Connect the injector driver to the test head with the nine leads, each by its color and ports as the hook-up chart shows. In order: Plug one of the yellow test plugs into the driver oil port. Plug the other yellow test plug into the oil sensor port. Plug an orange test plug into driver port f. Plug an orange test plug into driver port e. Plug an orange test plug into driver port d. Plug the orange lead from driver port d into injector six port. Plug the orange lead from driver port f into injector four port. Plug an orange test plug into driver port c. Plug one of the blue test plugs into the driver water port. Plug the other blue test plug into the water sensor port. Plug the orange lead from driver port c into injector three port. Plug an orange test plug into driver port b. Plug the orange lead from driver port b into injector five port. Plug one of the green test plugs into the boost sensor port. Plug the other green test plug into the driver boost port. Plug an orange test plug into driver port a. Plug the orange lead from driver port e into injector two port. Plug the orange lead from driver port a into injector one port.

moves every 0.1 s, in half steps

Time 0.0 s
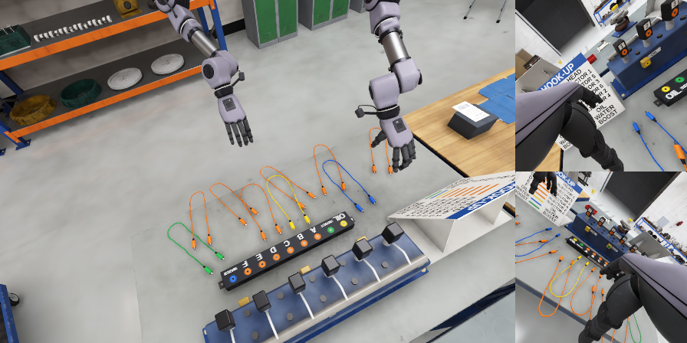C552 R464654416500600500541500409096t515488623i526605624m505606625r484606622l460602603e414572501 L584670386500600500459500591096t515512623i526395624m505394625r484394622l460398603e588585481

hold
hold
L504502498497500499500
L509502496494498500500
L517504493491498499500
L524504490487498499500
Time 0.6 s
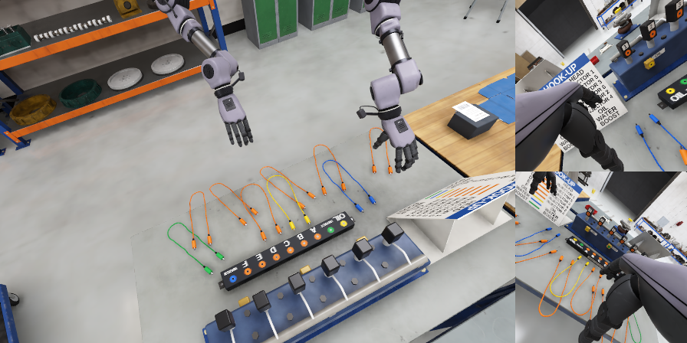C552 R464654416500600500541500409096t515488623i526605624m505606625r484606622l460602603e414572501 L587671384501600495458505591096t515512623i526395624m505394625r484394622l460398603e589586482

L529504486480498499500
L532506489478496500500
L538504487477496501500
L540504486472498500500
L544502491468500502500
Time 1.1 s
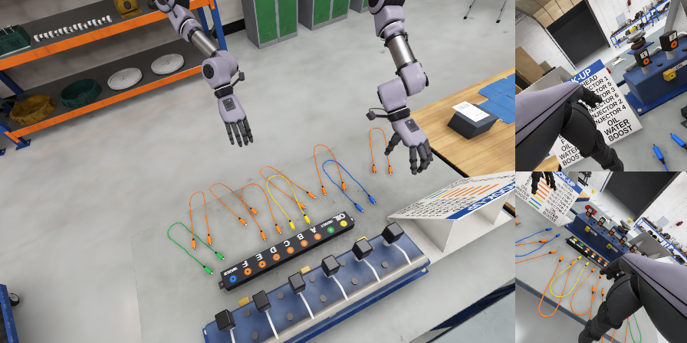C552 R464654416500600500541500409096t515488623i526605624m505606625r484606622l460602603e414572501 L596672380501596473456525587096t515512623i526395624m505394625r484394622l460398603e593589484

L542500496467504503500
L542498498463506504500
L540496503461508505500
L535492512462512507500
L534486521461516511500
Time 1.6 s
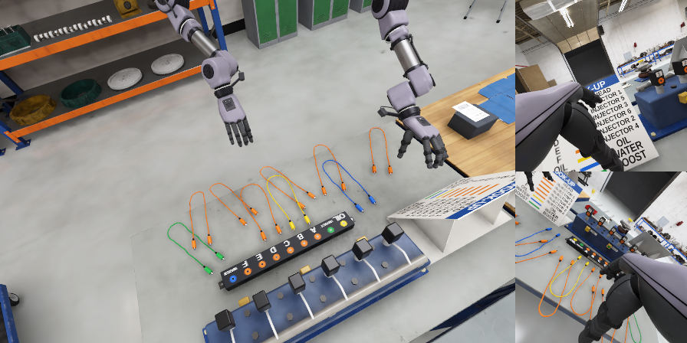C552 R464654416500600500541500409096t515488623i526605624m505606625r484606622l460602603e414572501 L606670380493582443461550577096t515512623i526395624m505394625r484394622l460398603e599595492

L538472524457520517500
L545450525455522527500
L548424524456524535500
L551406520462524539500
L551396518470524542500
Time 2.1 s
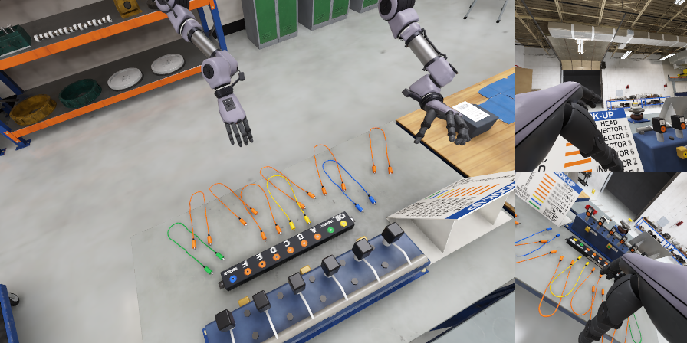C552 R464654416500600500541500409096t515488623i526605624m505606625r484606622l460602603e414572501 L617651385461549423459566563096t515512623i526395624m505394625r484394622l460398603e609601502

L548390522474528543500
L540392529480532541500
L532398537488536539500
L525404546495540536500
L521410552503542533500
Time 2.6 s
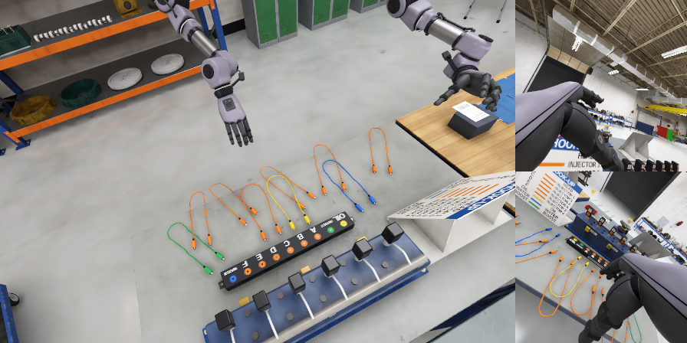C552 R464654416500600500541500409096t515488623i526605624m505606625r484606622l460602603e414572501 L625623395425521437458558570096t515512623i526395624m505394625r484394622l460398603e619602510

L517418558510544530500
L512424562518544527500
L509432565526544522500
L505440567532542520500
L504448568536538515500
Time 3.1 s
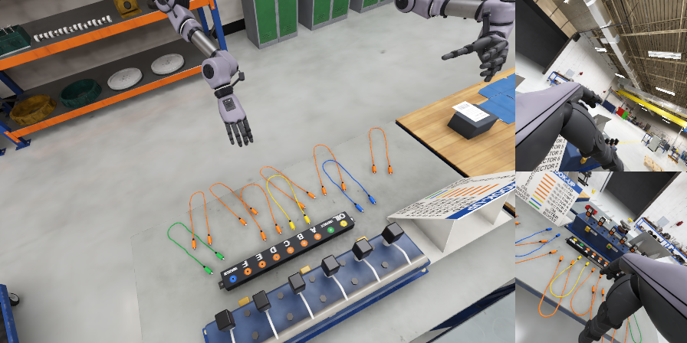C552 R464654416500600500541500409096t515488623i526605624m505606625r484606622l460602603e414572501 L626604414404511474479532592096t515512623i526395624m505394625r484394622l460398603e628602519

L502458564541534511500
L502462564547530509500
L501468562550526506500
L502474558548520502500
L502478553547514498500
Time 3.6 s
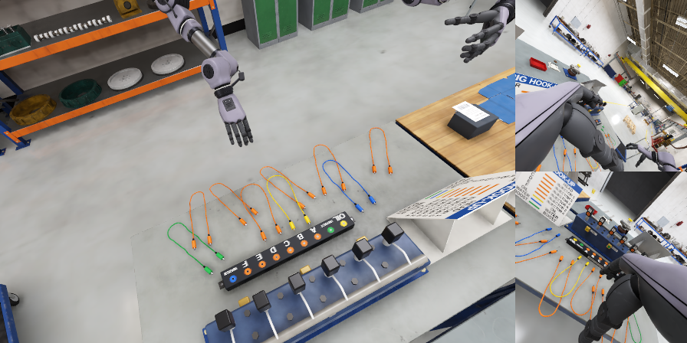C552 R464654416500600500541500409096t515488623i526605624m505606625r484606622l460602603e414572501 L626596432401511502501489599096t515512623i526395624m505394625r484394622l460398603e636600527

L503482550548510496500
L504486546548508496500
L503488540543504495500
L502490538538500493500
L503494535536498492500
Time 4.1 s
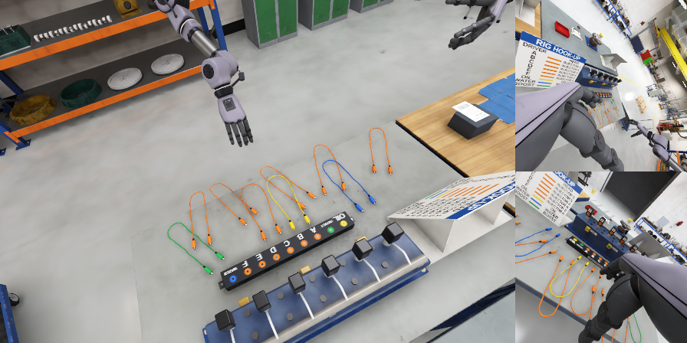C552 R464654416500600500541500409096t515488623i526605624m505606625r484606622l460602603e414572501 L627593444401514510502450587096t515512623i526395624m505394625r484394622l460398603e642598533

L504494531534498493500
L503496524527496493500
L502496521523496493500
L503498518519496494500
L503498512514498497500
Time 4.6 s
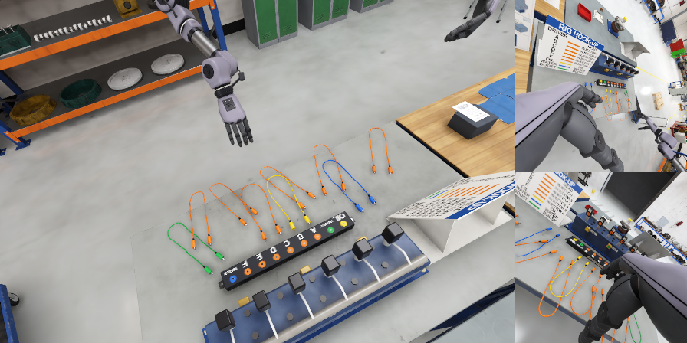C552 R464654416500600500541500409096t515488623i526605624m505606625r484606622l460602603e414572501 L628592450402517509495432573096t515512623i526395624m505394625r484394622l460398603e645596536

L501500508509498496500
L500500504
L501500502502500499500
hold
L500500500
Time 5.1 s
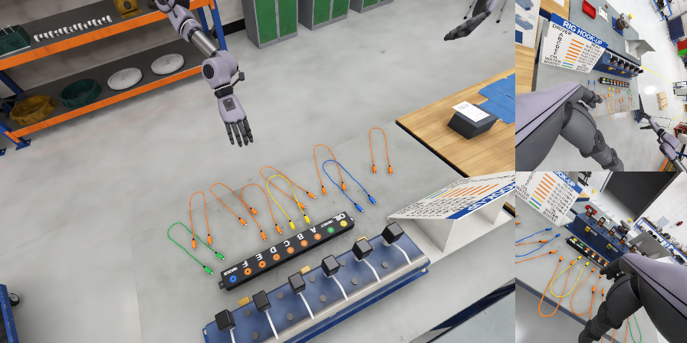C552 R464654416500600500541500409096t515488623i526605624m505606625r484606622l460602603e414572501 L628592451402518509494430571096t515512623i526395624m505394625r484394622l460398603e645596536

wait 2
Lm500510500r500504501
Lm500534493r502523499l503512505
Lm500555471r505557480l509543503
Li500501500m500550457r504560455l513562480
Lm500528461r502539449l509549456
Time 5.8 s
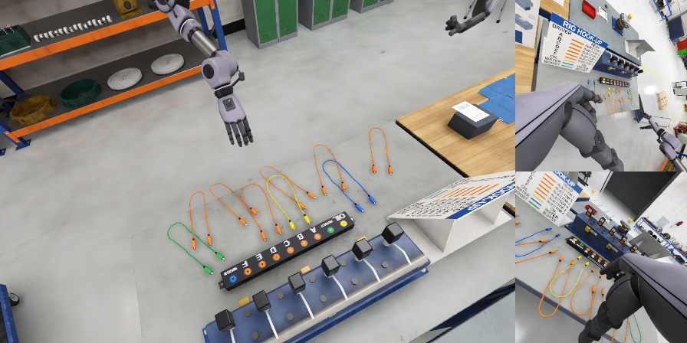C552 R464654416500600500541500409096t515488623i526605624m505606625r484606622l460602603e414572501 L628592451402518509494430571075t515512623i526395625m505448599r488449603l469441606e645596536

Ll504522455
Lm500503492r500502487
Lm500500495r500500494
R503500497503504497500t500502501i500498501m500498500r500498500l500498501 L505506502503496497500t500498501i499506501l500500497
R512500487507516486500t500505501i499495501m500494500r501494500l501496502 L523524508514488488500t500495501i499510501m500499497
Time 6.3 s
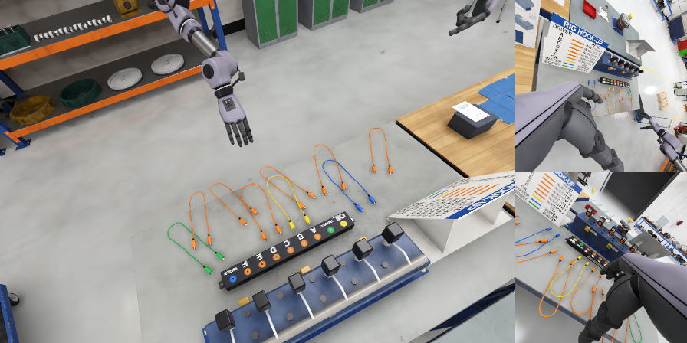C552 R464654416501600501540500408096t515488623i526605625m505606625r484606622l460602603e414572500 L628592451402519509493429570070t515512623i526397625m505457575r489460567l473463560e645596537

R524496475515528474500t500509501i499491501m500491500r501491500l501494503 L544546517528476478500t500491501i499512501
R544490465526540463500t500510501i499490500m500489500r501490500l501493503 L564566526539462469500t500489501i499511498
R560480456538546455500t500511500i499490500m500489500r501490500l501494503 L576580534545450462500t500488501i499511493
R578466458548544453500t500511500i499490500m500489500r501489500l501494503 L584584542547440462500i499511488
R587450465550532458500t500511500i499490500m500489500r501489500l501493502 L580580543543436463500t500496497i500510487
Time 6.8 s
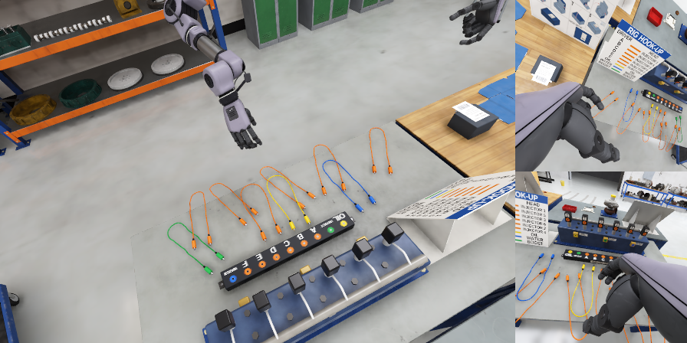C552 R479650407538590522509520402072t515503624i524590626m505590625r485591622l462593608e421581492 L646611457412546484452418532045t515497625i524417619m505456574r489460566l473463559e645597545

R592438476550520463500t500511500i499489500m500489500r501489500l502491502 L577578546540434465500t500494492i499509491
R591428485546510469500t500511500i499489500m500489500r501489500l502491501 L573574548536432466500t500492488i499509496
R589420492543502472500t500510500i499489500m500489500r501489500l502490500 L572572555531430466500t500490486i499510499
R592414497538496472500t500509500i499489500m500489500r501489500l502490500 L570568560526426463500t500490490i499506499
R587412501533490474500t500509500i499494500m500490500l502490500 L565562564523426461500t500490495i500505500
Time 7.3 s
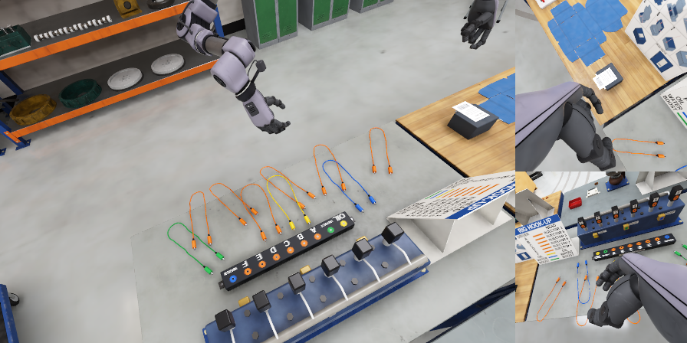C552 R502632405562563547510553416042t515518625i523575626m505575625r487575622l465579610e432589476 L665629468445574461429434475027t515486612i523431610m505456574r489460566l473463559e636603553

R586410504529486475500t500508500i499494500m500495500r500495500l502490500 L562560568520426459500t500490498
R584410505528484478500t500503500m500496500r500496500l501496500 L559556571518428458500t500494499i500502500
R585408507527482476500i500498500m500499500l501496500 L558554578517428452500
R579410509525480477500t500508498i500494499m500496499 L552550580518434448500t500499500
R575412510521478478500t500502500i500499500m500499500 L546548583516442444500t500498500
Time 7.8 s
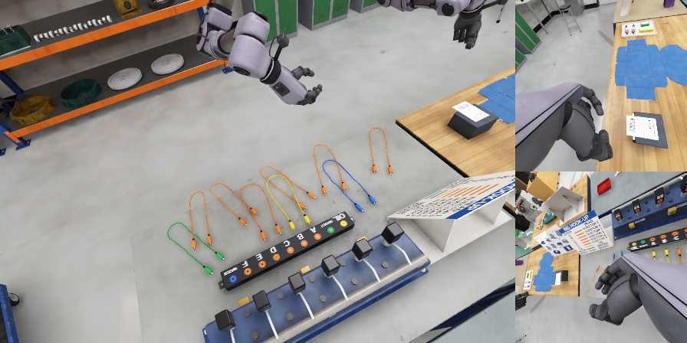C552 R527604408564531571536569437025t515526624i522566626m505566625r487567622l468568610e450595461 L685646490514591460449472419015t516475608i523434610m505456574r489460566l473463559e622610556

R562428509517482482500m500501500l500500499 L537536571514458449500
R543450506512486487500m500501500 L525526552511472463500i500503499
R522474502i500501500m500501500 L513514527507486480500t500501500i500501500
Lt500500501i500499500
Rl500500501 Lt500499500
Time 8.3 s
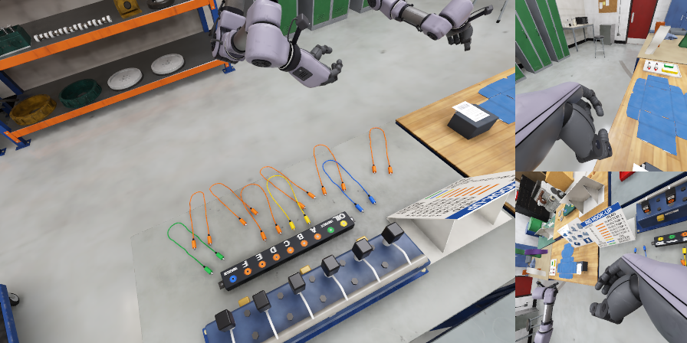C552 R537592410558518579549570448024t515527625i522566626m505566625r487567622l468568609e461596454 L693651502546585474463492407013t516474608i522435609m505456574r489460566l473463559e615612557

Lt500499500i500499500
hold
hold
B500494497
B500482489
B500466480
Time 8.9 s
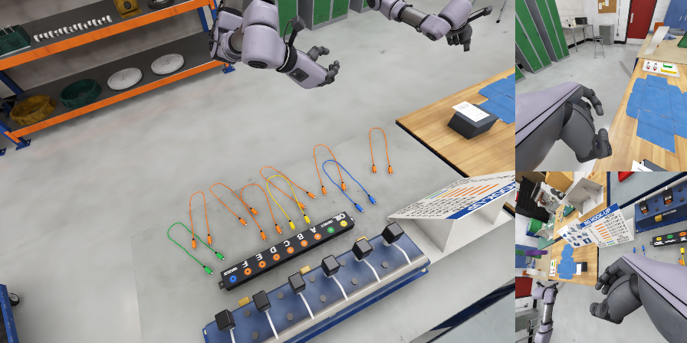C552 R533592409560518578548570447024t515527625i522566626m505566625r487567622l468568610e457596454 L690651499545585474462492408013t516473608i523434609m505456574r489460566l473463559e613612555

B501453473
B501446470
B502444468
B502448470
B501460477
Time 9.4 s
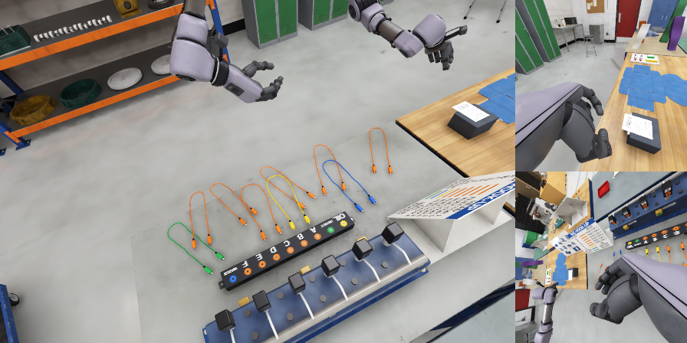C552 R493592398568518571542570442024t515527625i522566626m505566625r487567622l468568610e424596452 L659652471542585469452492412013t516473608i523434609m505456574r489460566l473463559e590612535

B501474485
B501489493
B502490493
B504478487
B507462478
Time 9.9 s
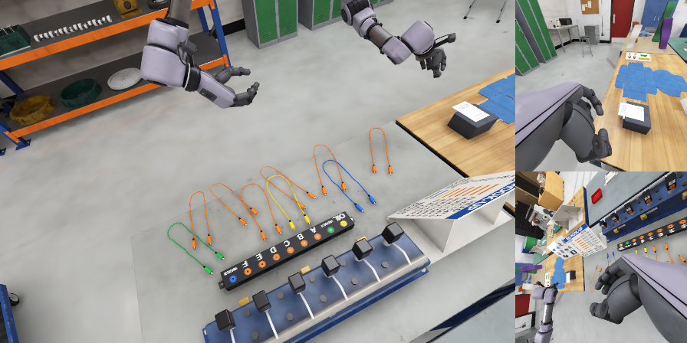C552 R479592396571518568539570441024t515527625i522566626m505566625r487567622l468568610e411596452 L648651461541585467448492415013t516473608i523434609m505456574r489460566l473463559e580612528

B509450471
B510444468
B510445468
B509452472
B507463478
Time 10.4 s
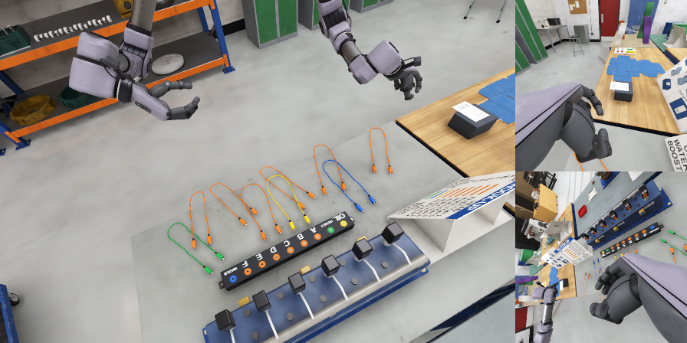C552 R439592387578518560532570437024t515527625i522566626m505566625r487567622l468568610e379596451 L614652433537585463439492421013t516473608i523434609m505456574r489460566l473463559e555612508

B504480488
B502491494
B505488492
B510474483
B514458473
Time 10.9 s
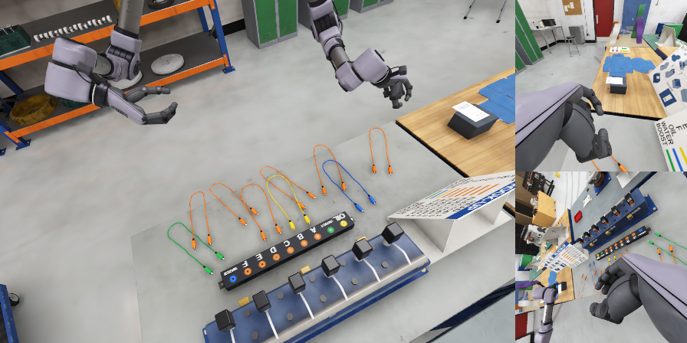C552 R425592385581518556530570435024t515527625i522566626m505566625r487567622l468568610e367596451 L602651423535585461436492424013t516473608i523434609m505456574r489460566l473463559e545612500

B517449467
L498502501 B518447466
B517450468
B514458473
B510472482
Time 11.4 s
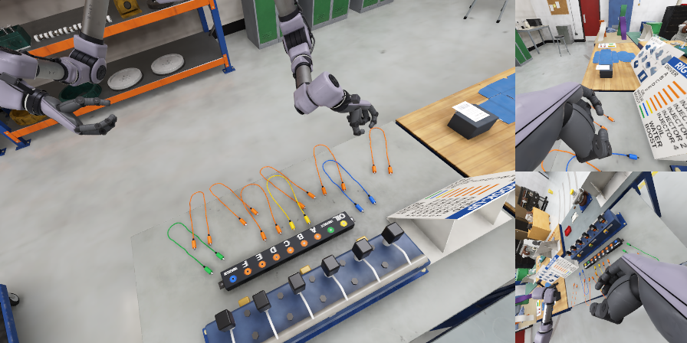C552 R384592379587519546521570432024t515527625i522566626m505566625r487567622l468568610e336596452 L565652396530585458427492432013t516473608i523434609m505456574r489460566l473463559e519612479

B505487491
B504492494
B509483488
B517468479
B523456471
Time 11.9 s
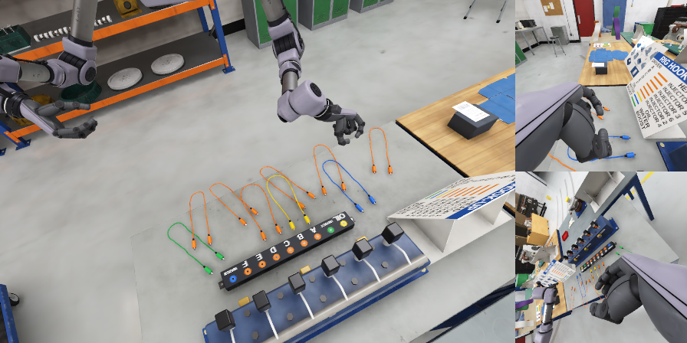C552 R370592378589518542518570431024t515527625i522566626m505566625r487567622l468568610e324596453 L551651386528585456424492435013t516473608i523434609m505456574r489460566l473463559e508612471

B525450468
B525450467
B523456471
B518466477
B511479486
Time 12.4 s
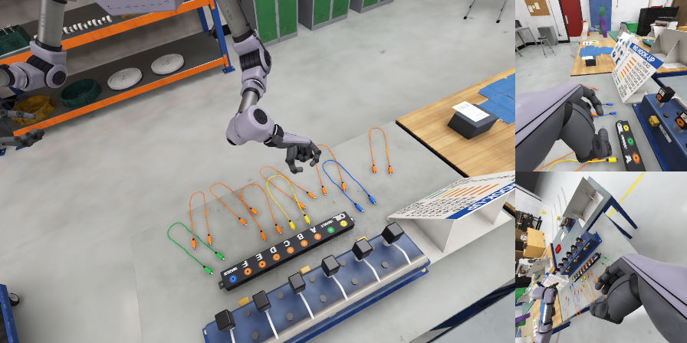C552 R332592375593518532511570430024t515527625i522566626m505566625r487567622l468568610e295596454 L513652363523585453418492444013t516473608i523434609m505456574r489460566l473463559e480612452

hold
hold
hold
hold
hold
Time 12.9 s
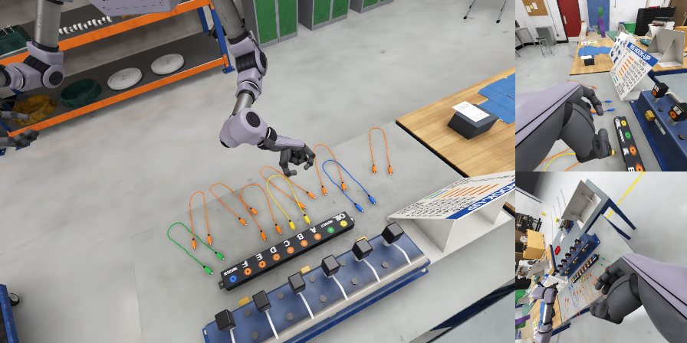C552 R330592375593518532510570430024t515527625i522566626m505566625r487567622l468568610e294596454 L511652362523585453417492445013t516473608i523434609m505456574r489460566l473463559e478612451

hold
R500502500 L500502500
R500506500e500506500 L500506500e500506500
R500516500e500516500 L500516500e500516500
R500526500e500526500 L500526500e500528500
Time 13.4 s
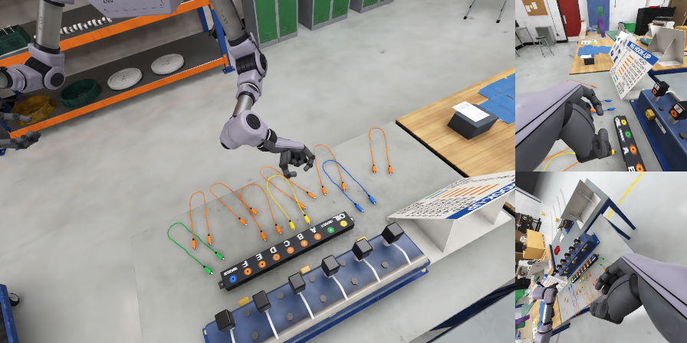C552 R330594375593518532510570430024t515527625i522566626m505566625r487567622l468568610e294597454 L511654362523585453417492445013t516473608i523434609m505456574r489460566l473463559e478613451

R500534500e500536500 L500534500e500536500
R500542500e500542500 L500542500e500540500
R500550500e503544501 L500550500e498542501
R500552500e503544503 L500550500e498542501
R500546500e503544501 L500546500e498542501
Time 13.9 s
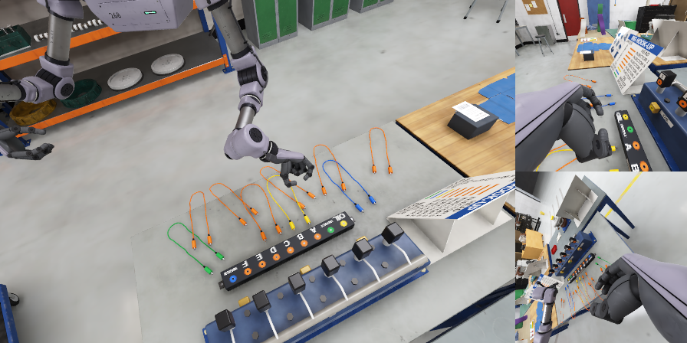C552 R330607375593518532510570430024t515527625i522566626m505566625r487567622l468568610e294608455 L511666362523585453417492445013t516473608i523434609m505456574r489460566l473463559e478624451

R500540500e500540500 L500540500e500542500
R500540500e500542500 L500540500e500542500
R500540500e500542500 L500540500e500542500
R500542500e500542500 L500544500e500542500
R500542500e500542500 L500542500e500542500
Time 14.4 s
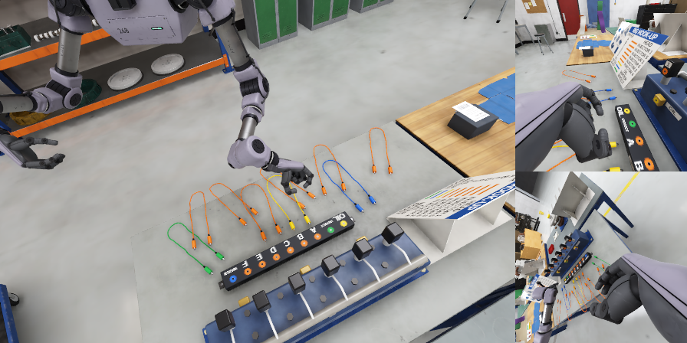C552 R330618375593518532510570430024t515527625i522566626m505566625r487567622l468568610e294620455 L511678362523585453417492445013t516473608i523434609m505456574r489460566l473463559e478635451

R500540500e500540500 L500538500e500542500
R500540500e500540500 L500540500e500540500
R500542500e500542500 L500542500e500542500
R500544500e500542500 L500542500e500542500
R500540500e500542500 L500540500e500542500
